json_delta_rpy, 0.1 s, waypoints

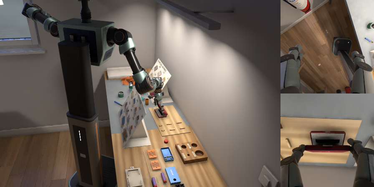R 313 -433 72, 8 -12 -99, 78 63 -2, 113, tips 0 -67 146, 12 61 148, -12 67 147. L 365 377 373, 0 0 -100, 0 -100 0, 126, tips 0 75 145, 12 -74 147, -12 -74 147. Base. Camera -1196 -839 1061, 82 31 -49, 36 -93 1

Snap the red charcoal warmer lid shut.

{"right": {"position": {"x": -9.7, "y": 18.3, "z": -29.1}, "rotation": {"roll": -0.1, "pitch": -0.6, "yaw": -0.5}, "grip": 0.79, "thumb": {"thumb_x": 0.0, "thumb_y": 3.4, "thumb_z": 0.8}, "index": {"index_x": 0.0, "index_y": 0.8, "index_z": -0.1}, "middle": {"middle_x": 0.0, "middle_y": -4.8, "middle_z": 1.1}}, "left": {"position": {"x": 0.3, "y": 0.0, "z": 0.0}}, "base": {"forward": 0.0, "left": 0.2, "turn_left": 0.0}}
